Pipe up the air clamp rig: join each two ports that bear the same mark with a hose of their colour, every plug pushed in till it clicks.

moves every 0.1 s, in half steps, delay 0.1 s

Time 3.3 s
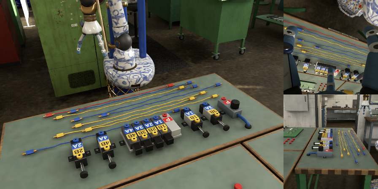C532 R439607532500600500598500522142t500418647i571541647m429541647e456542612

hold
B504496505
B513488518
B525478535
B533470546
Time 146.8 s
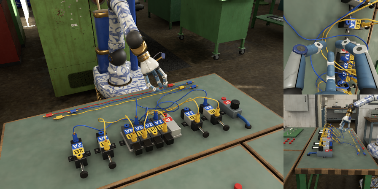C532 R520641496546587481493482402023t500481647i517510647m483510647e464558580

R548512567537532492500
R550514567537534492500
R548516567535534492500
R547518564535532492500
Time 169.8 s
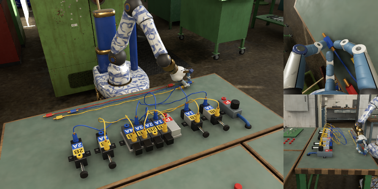C532 R561670557558573537439568461019t500481646i516507646m484506646e487564573

Ri485494494m516494494
Rt500501500m514495494
Ri491498495m509499495
Ri492500497m508501497
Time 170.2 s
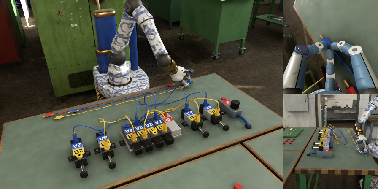C532 R561671557558573537439568461009t500483647i510503645m491503645e487564573

Rt500501499
Ri492499497
hold
hold
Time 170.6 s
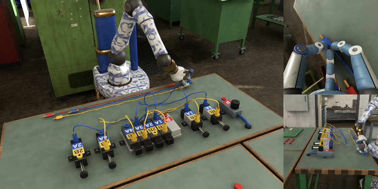C532 R561671557558573537439568461009t500483646i510504645m490504645e487564573

hold
R500486500
R498470500
R497454497496498501500
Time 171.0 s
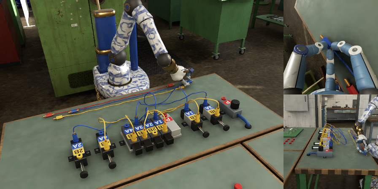C532 R561669557558573537439568461009t500483646i510504645m490504645e487564574

R494442490489492502500
R486428480479484503500
R476418470470478505500
R463414455466474506500
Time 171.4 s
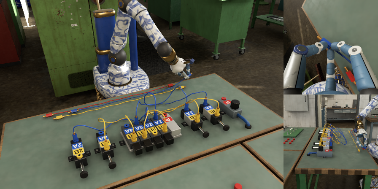C532 R559656554554578533441562448008t500483646i509504645m491505645e478561579

R454416440463472508500
R446422430463472508500
R440428424463472508500
R433436417465472508500
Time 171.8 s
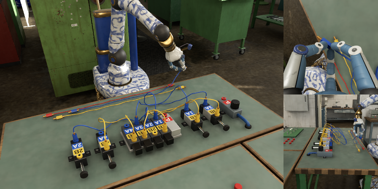C532 R549639541544587521452543423008t500483646i509504645m491505645e468558583

R432444412465474508500
R431452410465476508500
R428458411468476507500
R425466409468476507500
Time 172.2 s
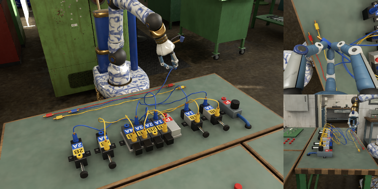C532 R534628522538593505466519408008t500483646i509504645m491505645e463557584

R423470406468476507500
R425476407468476507500
R425482407470476507500
R424488404468476507500
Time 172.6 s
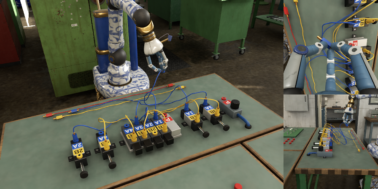C532 R518622502534593490483496402008t500483646i509504645m491505645e463558583

R424492404466476506500
R423500406465476508500
R423506406465474508500
R425516407463472508500
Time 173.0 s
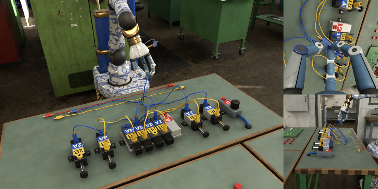C532 R502621481533591474502472404008t500483646i509504645m491505645e464558578

R427524409461472507500e514510464
R431536416461472507500
R440544424461472507500
R447556434459472507500
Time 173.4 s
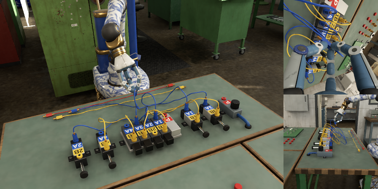C532 R487626462536583458523448418008t500483646i509504645m491505645e467561570

R459564447462472506500
R471564465468478505500
R480556479474482504500
R490546491483488504500
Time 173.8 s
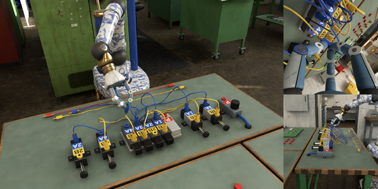C532 R479639451542573446539431438008t500483646i509504645m491505645e466563561

R495538495489494502500
R500528498
R500520500
R500512502
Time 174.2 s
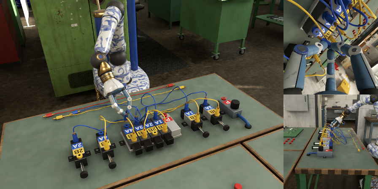C532 R478646450544569443542428445008t500483646i509504645m491505645e464565558

R500504500
hold
hold
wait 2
R498500501497492495500
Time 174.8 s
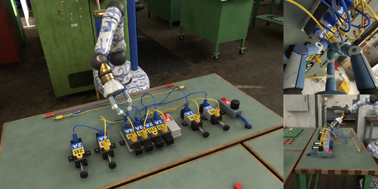C532 R478647450544569443542428445008t500483646i509504645m491505645e464565557

R496502501493482488500
R494502499490476483500
R494502499488474479500
R496502499490474479500
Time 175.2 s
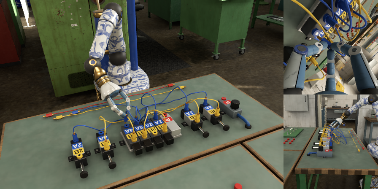C532 R478647450557562446542421454008t500483646i509504645m491505645e462566553

R494502499491476484500
R496502499493480488500
R496502499494486490500
hold
